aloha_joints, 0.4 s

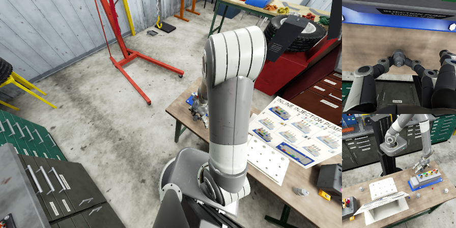R joints -41 31 -24 127 21 31 96, 454 142 53, 0 0 -100, -33 -94 0, 24, tips 0 -25 175, 30 108 169, 0 22 177, -30 108 169. Torso joints 818. Base. Camera 2 180 819, 46 17 -87, 35 -94 0
[-0.717, 0.549, -0.418, 2.215, 0.358, 0.542, 1.675, 0.16, 0.000, -0.025, 0.175, 0.030, 0.108, 0.169, 0.000, 0.022, 0.177, -0.030, 0.108, 0.169, 0.818, 0.000, 0.000, 0.000]

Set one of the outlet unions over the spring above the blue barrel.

[-0.738, 0.498, -0.442, 2.217, 0.287, 0.591, 1.645, 0.06, 0.000, 0.002, 0.164, 0.030, 0.099, 0.175, 0.000, -0.016, 0.157, -0.030, 0.096, 0.176, 0.818, 0.000, 0.000, 0.000]
